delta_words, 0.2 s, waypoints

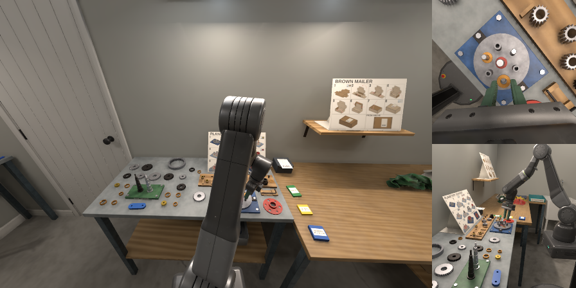R 174 624 555, -17 98 12, 60 1 80, 27. Base. Camera 1552, 0 48 87, 100 0 0

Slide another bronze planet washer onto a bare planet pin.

R down 3 tipaway 0 close 9 B500501500
